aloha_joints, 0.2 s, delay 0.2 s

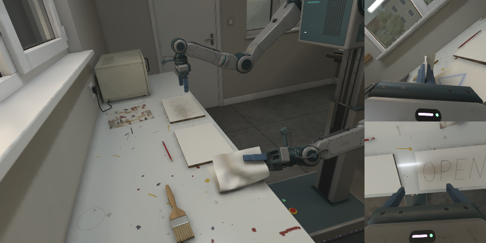R joints 48 0 68 0 -116 0, 725 -239 184, 0 0 -100, 0 -100 0, 110. L joints 0 14 84 -20 16 -9, 654 328 90, 98 -13 13, -1 -73 -68, 2. Torso joints 915. Camera 949 892 565, -15 -88 -45, -97 22 -11
[0.001, 0.249, 1.474, -0.350, 0.277, -0.159, 0.02, 0.839, 0.000, 1.182, -0.002, -2.018, 0.000, 1.00, 0.915]

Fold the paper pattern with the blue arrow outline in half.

[0.000, 0.218, 1.481, -0.524, 0.264, -0.240, 0.00, 0.839, 0.000, 1.181, -0.001, -2.018, 0.000, 1.00, 0.915]
